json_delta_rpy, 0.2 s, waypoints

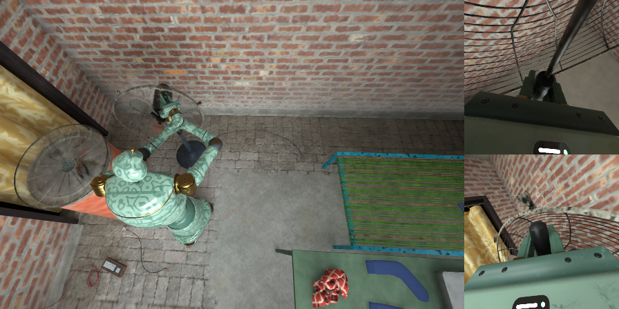R 652 -49 1299, 80 49 35, 59 -76 -27, 26. L 654 -35 1263, 58 13 81, -58 75 30, 26. Base. Camera -260 -539 2359, 40 3 -91, -1 -100 -4

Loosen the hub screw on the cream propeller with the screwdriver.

{"right": {"rotation": {"roll": -0.4, "pitch": -0.3, "yaw": 0.5}, "grip": 0.35}, "left": {"position": {"x": 1.6, "y": -0.2, "z": 0.5}, "rotation": {"roll": 0.4, "pitch": 0.3, "yaw": 0.0}, "grip": 0.00}}
